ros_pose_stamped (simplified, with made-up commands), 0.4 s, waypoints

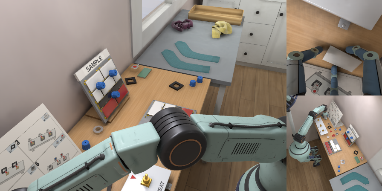R 488 440 14, -1 0 -100, 16 99 0, 69, tips 0 -42 145, 37 21 145, -37 21 145. Base. Camera 174 550 732, 31 -73 -61, -92 -39 -1
pose: {position: {x: 0.4878, y: 0.4396, z: 0.0138}, orientation: {x: -0.082, y: -0.997, z: 0.001, w: 0.005}}
gripper: {position: 0.0689}
thumb: {thumb_x: 0.0000, thumb_y: -0.0425, thumb_z: 0.1448}
index: {index_x: 0.0367, index_y: 0.0213, index_z: 0.1449}
middle: {middle_x: -0.0366, middle_y: 0.0213, middle_z: 0.1451}
base: {forward: 0.0000, left: 0.0000, turn_left: 0.000}

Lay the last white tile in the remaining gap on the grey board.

pose: {position: {x: 0.4878, y: 0.4396, z: 0.0098}, orientation: {x: -0.085, y: -0.996, z: 0.001, w: 0.005}}
gripper: {position: 0.0379}
thumb: {thumb_x: 0.0000, thumb_y: -0.0329, thumb_z: 0.1430}
index: {index_x: 0.0260, index_y: 0.0151, index_z: 0.1420}
middle: {middle_x: -0.0255, middle_y: 0.0144, middle_z: 0.1421}
base: {forward: 0.0000, left: 0.0002, turn_left: 0.000}
